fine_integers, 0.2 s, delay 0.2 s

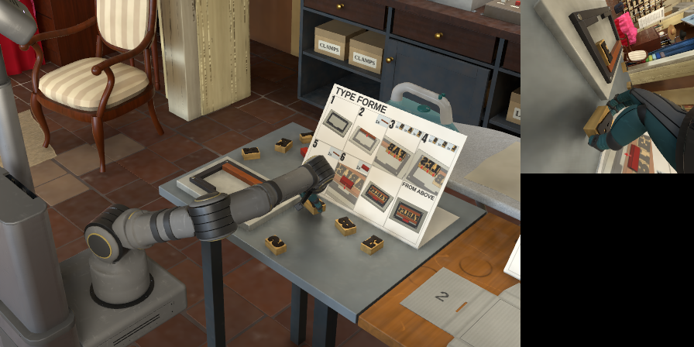R 571 -142 42, 39 -10 -91, 26 97 0, 45, tips 13 10 104, 18 68 105, 3 68 105. Base. Camera -529 -1072 1044, 59 61 -53, 72 -70 0
57108,-14151,4241,3574,27013,-694,4514,1282,999,10440,1807,6753,10544,341,6794,10543,0,0,0

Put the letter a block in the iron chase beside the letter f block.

54564,-8852,9053,8950,26519,-1415,3041,1359,2439,10264,1776,5765,10445,342,6216,10452,2,-15,2
